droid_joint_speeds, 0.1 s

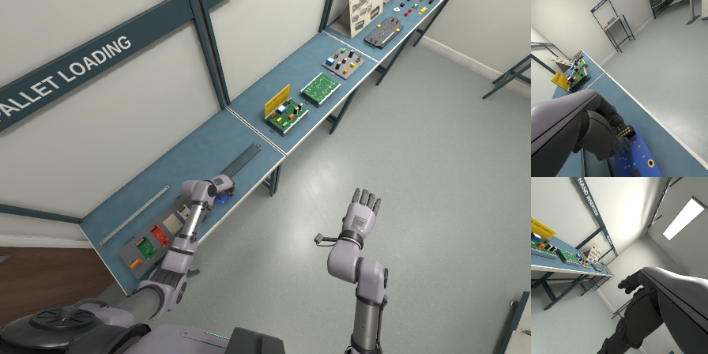R joints -25 8 135 152 45 -158, 418 -251 267, 50 -33 -80, 83 -10 56, 96, tips 15 -12 123, 26 105 124, 5 106 125, -16 106 122, -40 102 103. L joints -2 6 88 33 -59 -48, 436 246 32, 0 0 -100, -78 63 0, 7, tips 15 -36 124, 21 -58 126, 5 -58 125, -12 -41 57, -27 -39 53. Torso joints 676. Base. Camera 215 12 913, 35 8 -93, 22 -98 0

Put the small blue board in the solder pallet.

[0.00, -0.01, 0.00, 0.00, 0.00, -0.01, 0.00, 0.000, 0.000, 0.000, 0.000, 0.000, 0.000, 0.000, 0.000, 0.000, 0.000, 0.000, 0.000, 0.000, 0.000, 0.000, -0.19, 0.14, 0.72, -0.13, -0.41, 0.61, 1.00, 0.000, 0.000, 0.000, 0.000, 0.000, 0.000, 0.000, 0.000, 0.000, -0.002, -0.010, -0.009, -0.002, -0.007, -0.011, 0.000, 0.000, 0.000, 0.00]
